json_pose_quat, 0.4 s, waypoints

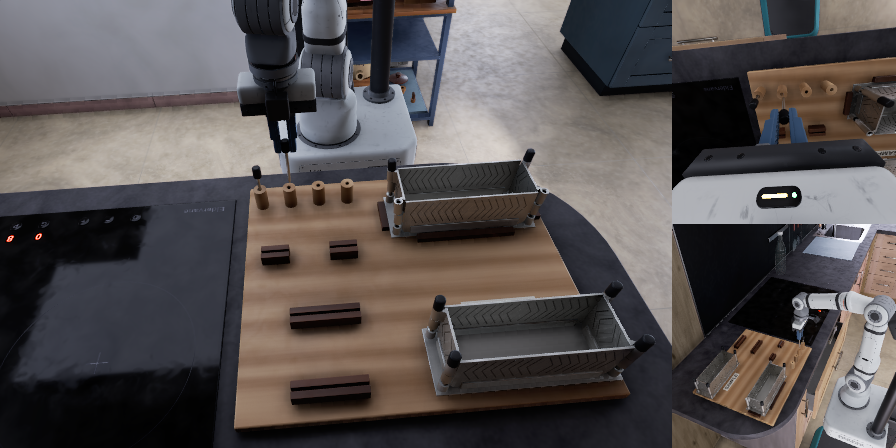R 408 -87 163, 0 0 -100, 1 100 0, 13. Base. Camera 990 -39 626, -65 3 -76, 8 100 -2
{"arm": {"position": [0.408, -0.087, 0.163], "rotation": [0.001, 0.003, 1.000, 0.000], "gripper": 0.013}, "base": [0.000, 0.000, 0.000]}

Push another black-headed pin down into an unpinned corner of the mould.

{"arm": {"position": [0.441, -0.027, 0.206], "rotation": [0.000, 0.003, 1.000, 0.000], "gripper": 0.000}}
